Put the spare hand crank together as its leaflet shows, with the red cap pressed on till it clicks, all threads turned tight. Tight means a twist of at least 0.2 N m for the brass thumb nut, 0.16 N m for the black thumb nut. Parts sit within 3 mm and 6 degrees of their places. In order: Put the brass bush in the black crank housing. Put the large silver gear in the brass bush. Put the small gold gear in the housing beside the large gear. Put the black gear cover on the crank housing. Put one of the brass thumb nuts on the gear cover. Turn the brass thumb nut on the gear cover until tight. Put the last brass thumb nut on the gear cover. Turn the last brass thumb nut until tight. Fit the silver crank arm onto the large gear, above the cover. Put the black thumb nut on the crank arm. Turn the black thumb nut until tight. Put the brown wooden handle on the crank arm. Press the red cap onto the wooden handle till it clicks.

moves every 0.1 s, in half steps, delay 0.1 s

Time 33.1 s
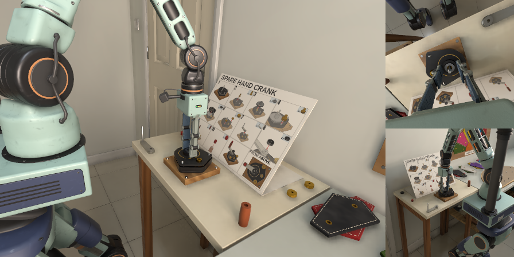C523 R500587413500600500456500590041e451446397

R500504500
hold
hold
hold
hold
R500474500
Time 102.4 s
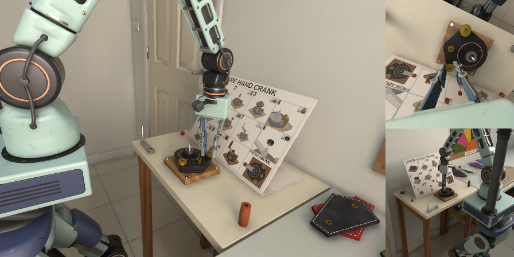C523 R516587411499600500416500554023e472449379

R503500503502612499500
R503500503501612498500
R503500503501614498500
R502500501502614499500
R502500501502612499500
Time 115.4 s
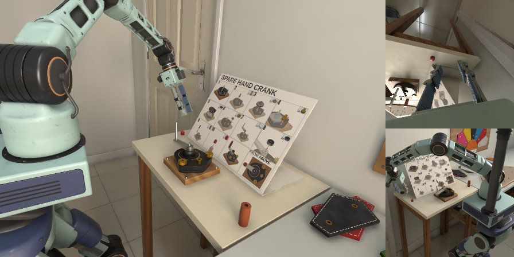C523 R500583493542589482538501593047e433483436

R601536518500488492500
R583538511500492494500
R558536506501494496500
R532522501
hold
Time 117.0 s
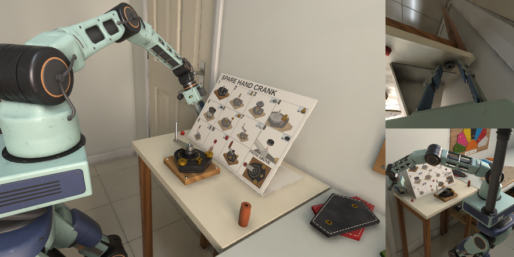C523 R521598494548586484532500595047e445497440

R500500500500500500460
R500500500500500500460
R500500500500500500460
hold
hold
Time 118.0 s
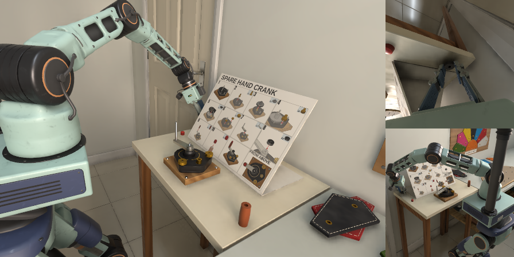C523 R518593493549586488525499597028e441490439

R428448467498450501500
R418454456498436501500
R419458445498426501500
R431466431496416501500
R444472423496410501500
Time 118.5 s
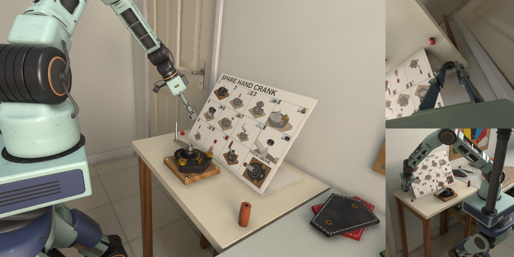C523 R499581481547586519463500593028e428458419

R464480436497428503500
R482488455497452503500
R495492468498464501500
R499492467498466501500
R498490465499466502500
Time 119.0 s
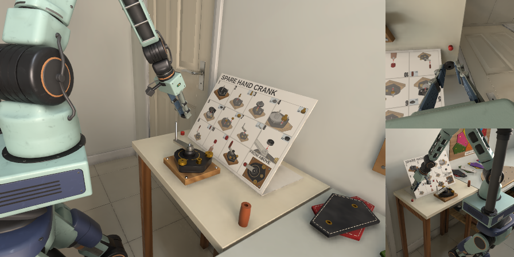C523 R493577468532587538423500564028e440445400

R497492468501468502500
R500492473500472500500
R503494476500476500500
R505496475499476502500
R505494475501476502500
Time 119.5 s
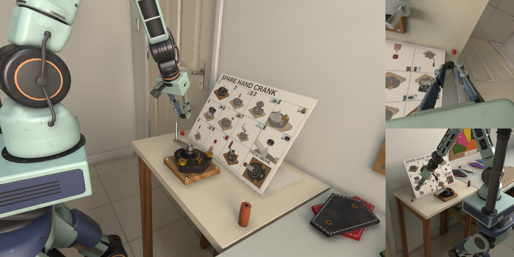C523 R493574461521587545409500541028e457442383

R504492478500478500500
R503494476500478500500
R503494476501476502500e563520425
R506492477501476502500e561524423
R507492473500472500500e567534411
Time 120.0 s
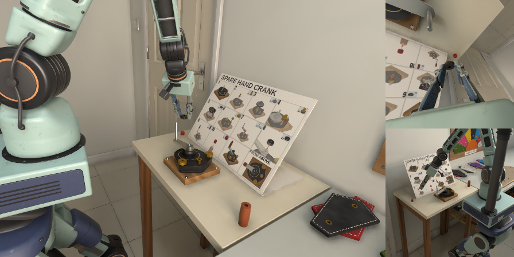C523 R494572454510587548402500520028e472446364

R512490463500464500500e576552390
R516486456502458501500e573564380
R513486454502456501500e565574382
R516484447500448500500e561592384
R521480429500432500500e560620380
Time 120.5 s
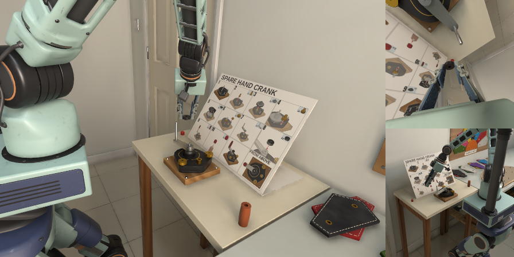C523 R497568443490587549402500481028e490464333

R524478413500418500500e553628399
R522482406498408501500e542612439
R515492404498404501500e537588478
R507514412498410501500
R499534427498424501500
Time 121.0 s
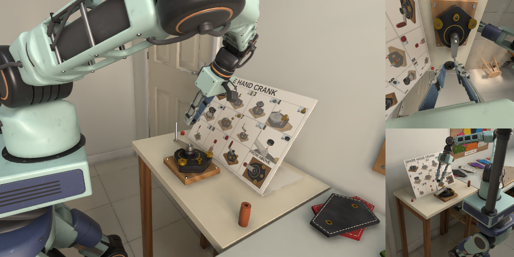C523 R503565418457586528447501415028e501491317

R495550456496450499500
R496552478496476499500
R496534493498490499500
hold
hold
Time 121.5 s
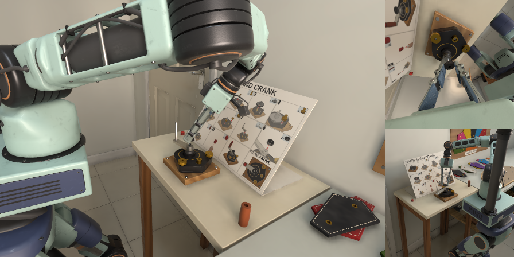C523 R502574412452586515470500405028e505497320

hold
R504502501
R506504500
R504508501
R500512500
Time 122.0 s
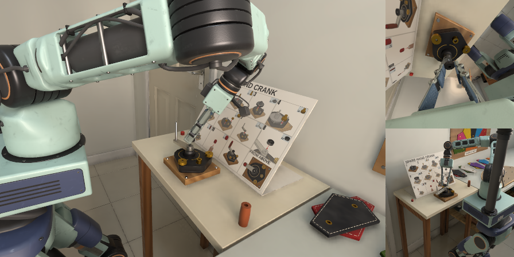C523 R503575412452587515469500405028e505497320

R500512500
R500512500
R500512500
hold
hold
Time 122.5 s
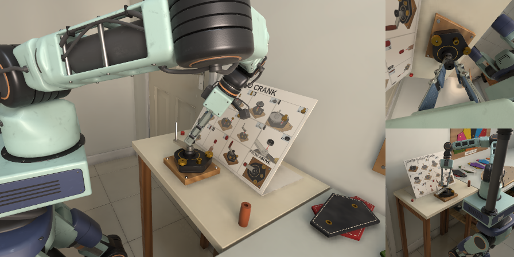C523 R503576412452586515469500405028e505498320

hold
R498498501e499504498
R498486501
R498484501
hold
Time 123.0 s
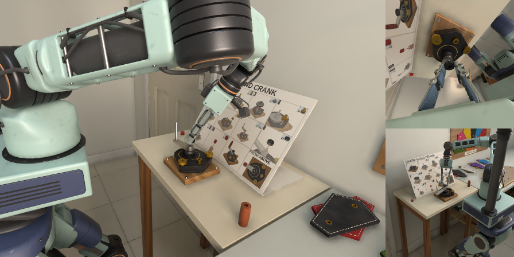C523 R502574412453587515469500405028e505498320

hold
hold
R500500500497500489500
R498502501492500479500
R499506502493500483500
R501510502
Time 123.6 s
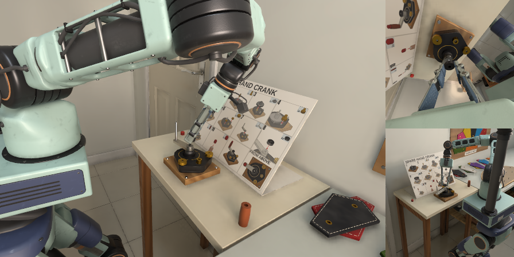C523 R502574412461591512469499405028e503492322

R502512499
R500512500500500500500
hold
hold
R500506500
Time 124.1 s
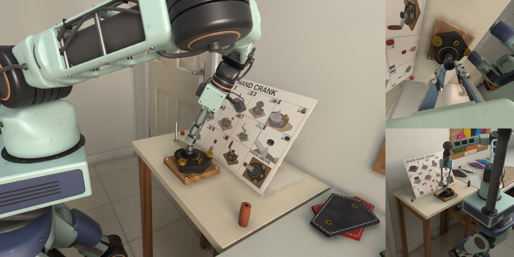C523 R502576412461592511469499405028e504493322

R500502500
hold
R499500502
R498500501
hold
R499500498
R501500498
